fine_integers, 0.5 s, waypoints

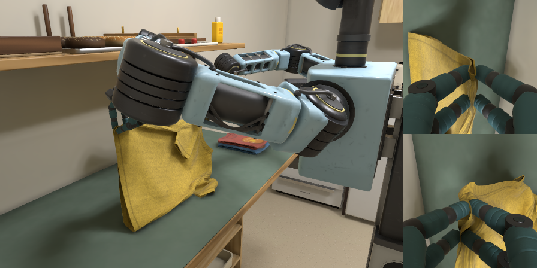R 535 -132 1019, 48 1 -88, -88 -1 -48, 0, tips 18 -7 127, 19 5 132, -19 -3 128, -19 -17 129. L 530 231 1090, 48 1 -88, 88 1 48, 0, tips 19 11 131, 19 -4 132, -19 -5 132, -19 11 132. Base. Camera -42 747 1315, 52 -80 -32, -84 -54 -1
53450,-13226,101909,-19565,19246,-4874,0,1850,-670,12717,1857,528,13219,-1857,-275,12776,-1857,-1734,12920,52991,23071,109036,19345,19529,4989,0,1881,1120,13133,1857,-398,13196,-1857,-505,13163,-1857,1052,13177,0,0,0

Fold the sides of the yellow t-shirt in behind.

49057,-13232,107268,-19715,19337,-4761,0,1894,1277,11628,1857,-3360,10061,-1857,-3204,10242,-1857,1665,10855,48556,23015,114402,19465,19651,4839,0,1872,-1755,11354,1857,3645,9813,-1857,3334,10005,-1857,-3007,10094,-3,-6,-1
